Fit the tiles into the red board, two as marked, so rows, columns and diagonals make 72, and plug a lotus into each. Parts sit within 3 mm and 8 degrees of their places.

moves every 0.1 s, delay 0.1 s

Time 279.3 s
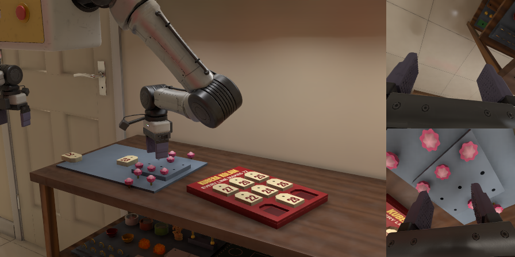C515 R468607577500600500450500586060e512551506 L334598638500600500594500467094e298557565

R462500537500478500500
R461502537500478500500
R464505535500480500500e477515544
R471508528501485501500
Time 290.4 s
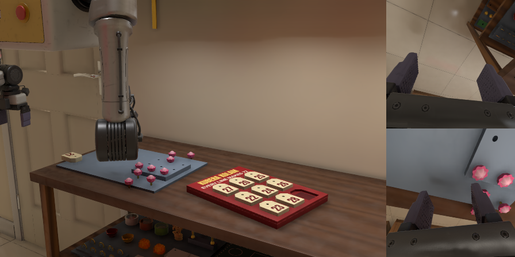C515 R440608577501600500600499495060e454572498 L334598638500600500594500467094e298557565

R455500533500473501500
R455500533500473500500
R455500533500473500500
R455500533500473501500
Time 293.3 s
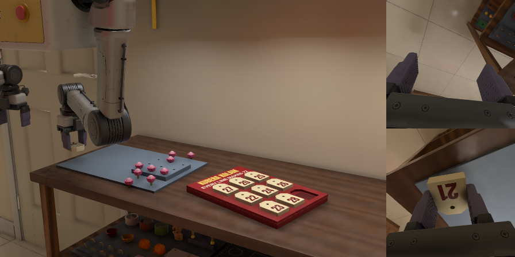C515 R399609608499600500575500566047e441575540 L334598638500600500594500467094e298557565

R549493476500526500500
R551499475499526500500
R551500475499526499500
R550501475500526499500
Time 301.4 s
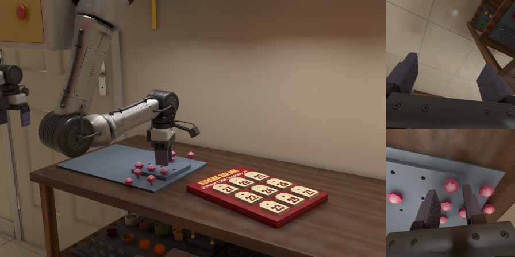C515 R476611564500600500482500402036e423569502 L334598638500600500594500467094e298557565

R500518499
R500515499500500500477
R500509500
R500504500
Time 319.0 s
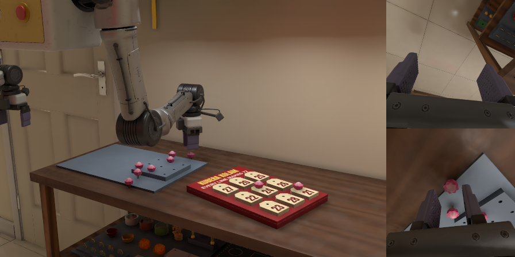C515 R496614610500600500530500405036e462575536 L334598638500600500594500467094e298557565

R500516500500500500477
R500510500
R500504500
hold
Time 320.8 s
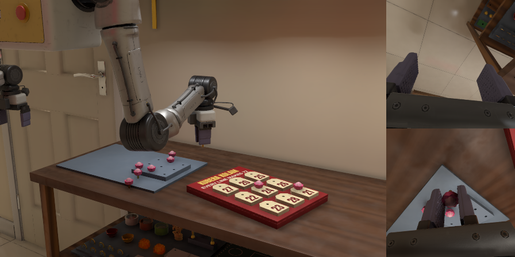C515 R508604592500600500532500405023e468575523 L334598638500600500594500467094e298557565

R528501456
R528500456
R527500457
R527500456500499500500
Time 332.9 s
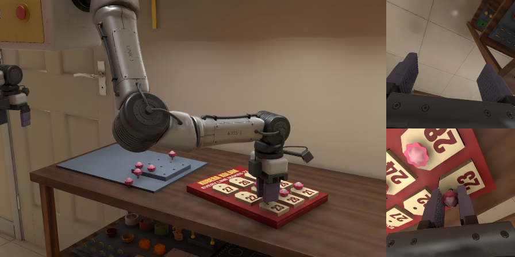C515 R545614504500600500536500407023e472555470 L334598638500600500594500467094e298557565

R498510500
R497513500
R496514501
R496511501
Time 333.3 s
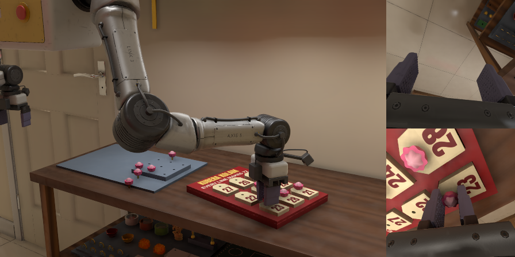C515 R545616504501600500536500407023e472555470 L334598638500600500594500467094e298557565

hold
R497504500
R498501500500500501510
R499500500500500501508
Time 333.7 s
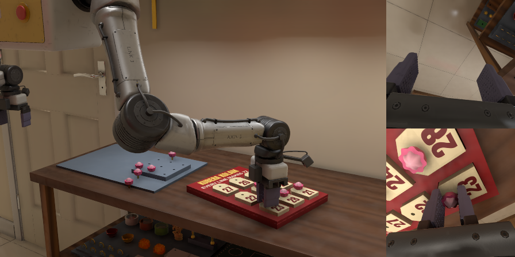C515 R545617504500600500536500407023e472556470 L334598638500600500594500467094e298557565

R499499500
hold
hold
hold
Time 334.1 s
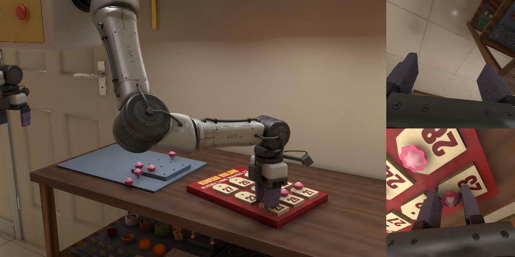C515 R545616504500600500536500407031e472556470 L334598638500600500594500467094e298557565

hold
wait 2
R498486501e497499498
R493474504500499500505
R477478512500496500500
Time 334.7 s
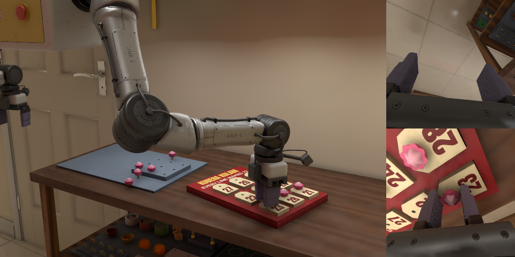C515 R544612505500600500536500407031e471555469 L334598638500600500594500467094e298557565

R460489520500493500500
R450496525500491500500
R448499526500491500500
R450500525500492500500
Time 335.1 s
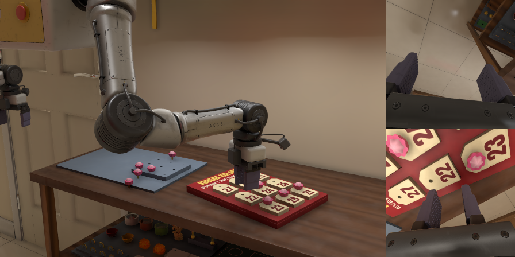C515 R526607513500600500546500411036e458555466 L334598638500600500594500467094e298557565

R451501525500492500500
R450501525501492501500
R450500525501491501500
R451500525500491500500
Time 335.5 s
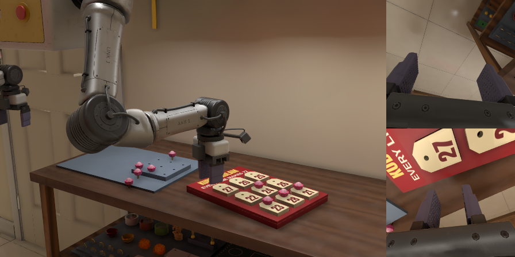C515 R507608522500600500555500417036e449555465 L334598638500600500594500467094e298557565

R451500525500492500500
R450500526500492501500
R450500526500492501500e474502509
R451501525500492500500e473501509
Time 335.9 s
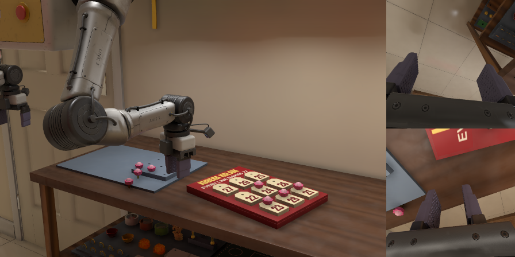C515 R485607533500600500566500425036e438555467 L334598638500600500594500467094e298557565

R450501525500491500500e475501509
R451503524500491500500
R454506524500492501500
R463509519500494501500
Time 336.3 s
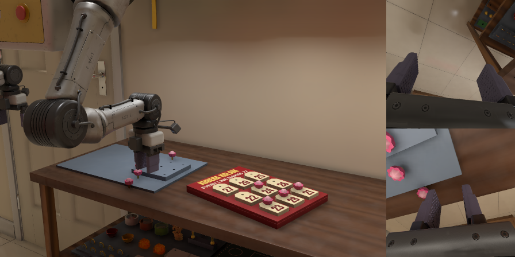C515 R461608545500600500576499435036e424555472 L334598638500600500594500467094e298557565

R475512513
R487508506501499500500
R496503502
hold
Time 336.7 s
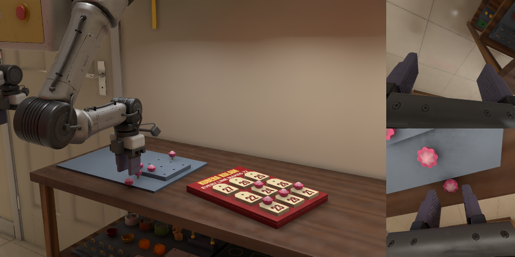C515 R451612550500600500579500438036e421555474 L334598638500600500594500467094e298557565

hold
R500509500
R500518499500499500500
R501519499
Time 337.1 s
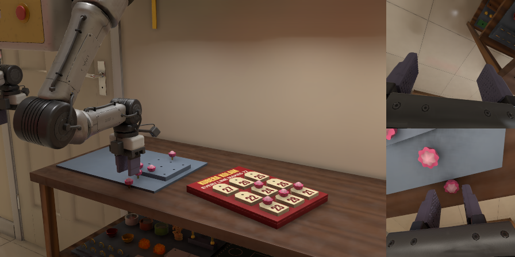C515 R451614550500600500579500438036e421556474 L334598638500600500594500467094e298557565

R501515499500500500477
R500510499
R500505500
R500502500
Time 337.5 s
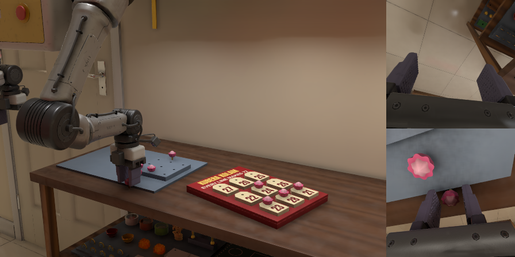C515 R451621549500600500579500439030e422556475 L334598638500600500594500467094e298557565

hold
hold
hold
hold
R500486500
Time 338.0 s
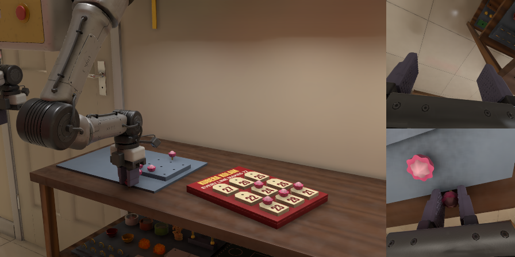C515 R451621550500600500579500439023e422556475 L334598638500600500594500467094e298557565

R503472499499499500500
R514464499500497500500
R527463498500497500500
R540474497500497500500
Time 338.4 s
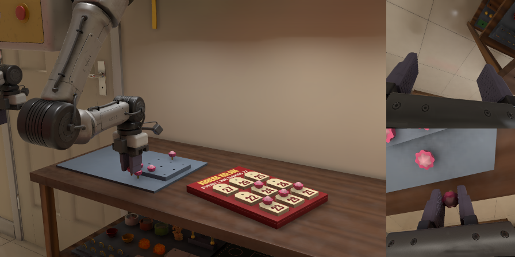C515 R457607549500600500581500441023e426557473 L334598638500600500594500467094e298557565

R549489496500497500500
R554497496500496500500
R554499496500496500500
R554500496500497499500
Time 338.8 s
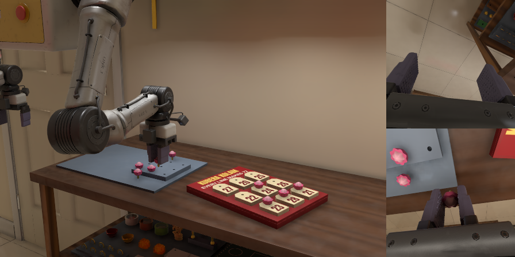C515 R476604548500600500584500445023e439560474 L334598638500600500594500467094e298557565

R554500496500497499500
R553500496500497500500
R554500496500497500500
R554500495500497499500
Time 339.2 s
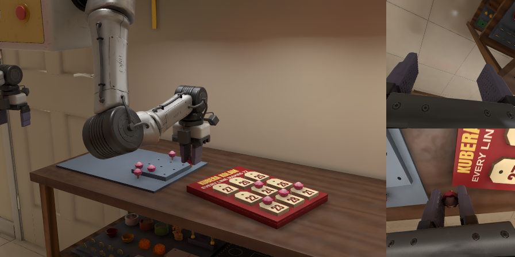C515 R503604546500600500586501450023e461562476 L334598638500600500594500467094e298557565

R553500495500497499500
R553500496500497500500
R553499496500497500500e535496510
R553500496500496499500e533495511
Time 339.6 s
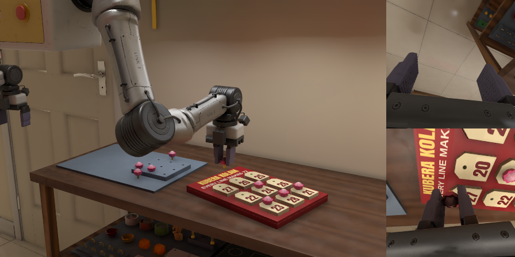C515 R524604545500600500588501453023e473561479 L334598638500600500594500467094e298557565

R552502496500496499500
R551508495500497500500
R548514496500497500500
R537517497
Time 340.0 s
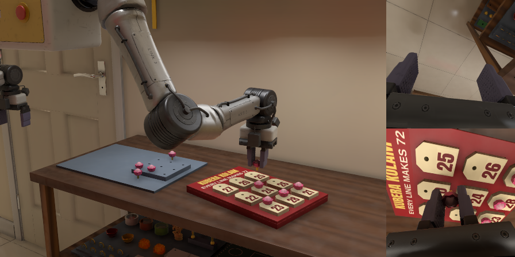C515 R547606543499600501591501458023e488558484 L334598638500600500594500467094e298557565

R524516498500499499500
R511510499
hold
hold
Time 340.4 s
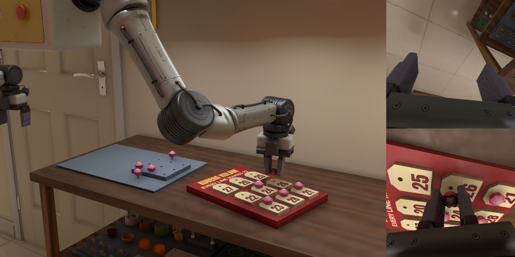C515 R556612543500600501591500460023e495557489 L334598638500600500594500467094e298557565

hold
hold
hold
R500504500
R500506499
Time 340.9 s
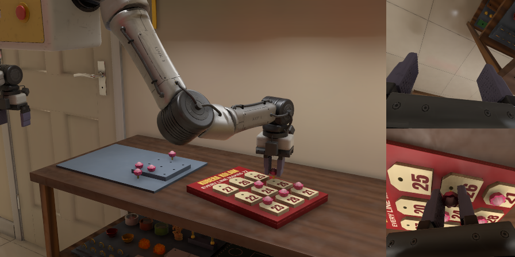C515 R556612543500600501591500460023e495557489 L334598638500600500594500467094e298557565

R500506500
R499506500
R499507500
R498510499
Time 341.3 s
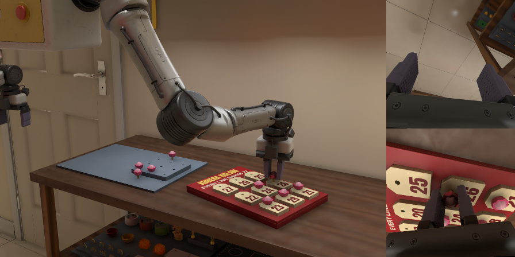C515 R556614543500600501592500460023e494557489 L334598638500600500594500467094e298557565

R497513499
R497513499
R496510499
hold
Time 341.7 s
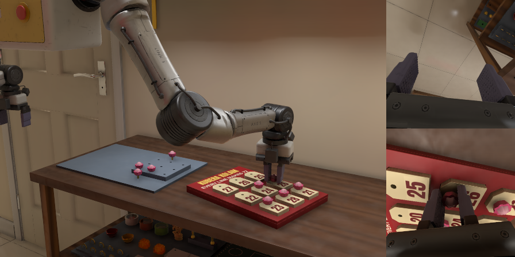C515 R556617542501600501592500460023e494558490 L334598638500600500594500467094e298557565

R498504500
R499501500500500501510
R499500500500500501508
R500500500
hold
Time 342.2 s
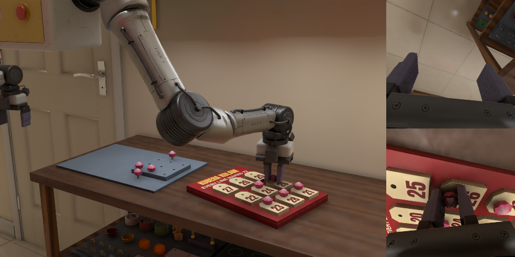C515 R556617542500600501592500460023e494558490 L334598638500600500594500467094e298557565

hold
R500499500
R500499500
hold
